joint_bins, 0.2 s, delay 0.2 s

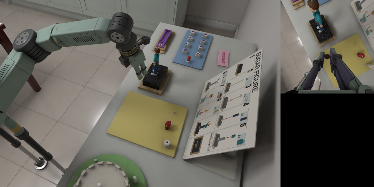R joints -96 105 74 85 90 98 -54, 592 479 172, 13 25 -96, 89 -45 0, 16. Torso joints 614. Base. Camera 820 -34 758, -25 56 -79, 92 38 -2

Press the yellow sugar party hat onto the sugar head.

151 136 134 71 132 130 166 1 128 128 128 128
